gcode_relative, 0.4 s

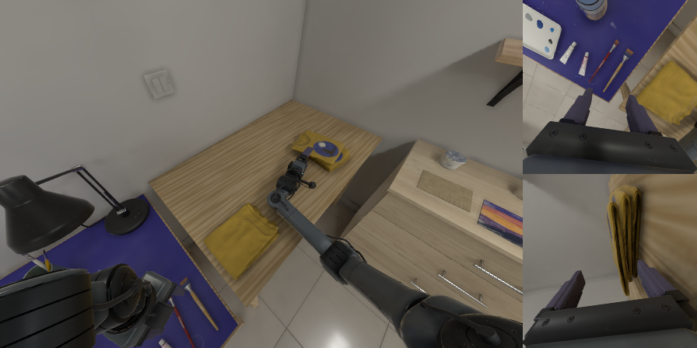R 632 -526 82, 44 -90 -7, -3 7 -100, 94. L 347 130 188, 0 0 -100, 63 -78 0, 60. Base. Head -30 50. Camera 227 -39 671, 56 -32 -77, -50 -87 0

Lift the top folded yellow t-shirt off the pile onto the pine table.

T1 G91 G1 X14.9 Y-14.8 Z0.8
